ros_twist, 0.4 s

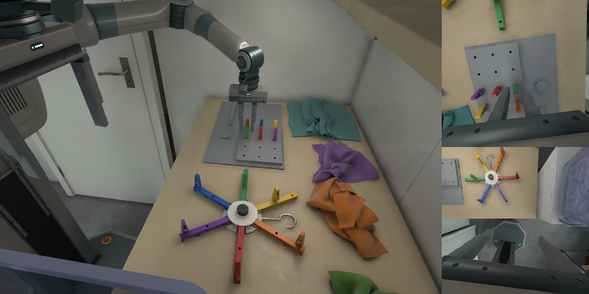R 412 -53 358, 0 0 -100, 0 -100 0, 128. L 584 490 70, 0 0 -100, -99 -16 0, 30. Base. Camera 753 -278 592, -27 74 -62, 95 32 -3

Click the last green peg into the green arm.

right_twist: {linear: {x: 0.001, y: 0.000, z: 0.000}, angular: {x: 0.00, y: 0.00, z: 0.00}}
right_gripper: {position: 0.128}
left_twist: {linear: {x: 0.001, y: 0.000, z: -0.025}, angular: {x: 0.00, y: 0.00, z: 0.00}}
left_gripper: {position: 0.030}
cmd_vel: {linear: {x: 0.000, y: 0.000}, angular: {z: 0.000}}
